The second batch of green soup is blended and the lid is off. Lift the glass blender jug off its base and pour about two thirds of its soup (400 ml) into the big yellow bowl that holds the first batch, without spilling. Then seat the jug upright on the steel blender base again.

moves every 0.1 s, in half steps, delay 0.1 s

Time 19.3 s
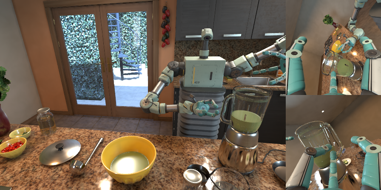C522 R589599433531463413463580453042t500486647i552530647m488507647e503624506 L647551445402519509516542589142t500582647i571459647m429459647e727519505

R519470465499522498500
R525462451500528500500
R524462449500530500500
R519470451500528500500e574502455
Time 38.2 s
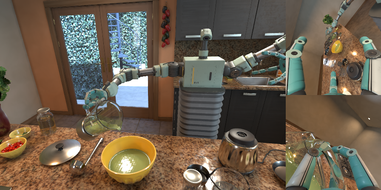C522 R430581423476490404403495525011t500481653i502502643m486514645e466579548 L646551445402519509516542589142t500582647i571459647m429459647e727520505

R465472531480500466500m510498500
R474472526480500466500m507492501
R485474519480502468500
R494478514481506470500m495492500
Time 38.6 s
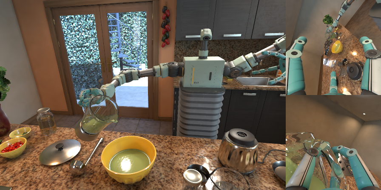C522 R424578427473481406404516524008t500479653i503501643m492509647e466581549 L646551445402519509516542589142t500582647i571459647m429459647e727520505

R499480511479510471500m492492499
R500480508479510471500m490494498
R499486511476510469500m497500499
R497486511476510469500m502504500
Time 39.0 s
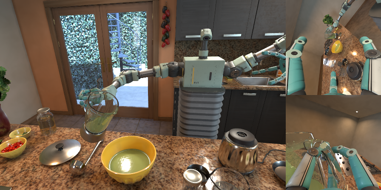C522 R423577428465474410409533525011t500479653i502502643m483501646e466583549 L647551445402519509516542589142t500582647i571459647m429459647e727520505

R497488511479508473500m505505501
hold
hold
Rm500499500
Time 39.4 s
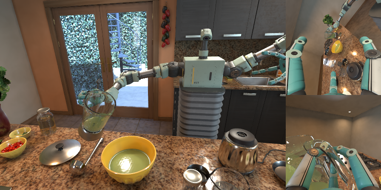C522 R422577429460470414414544525008t500480653i502502643m488507647e466584548 L646551445402519509516542589142t500582647i571459647m429459647e727520505

hold
R507492504500500500500
hold
Rm500499500
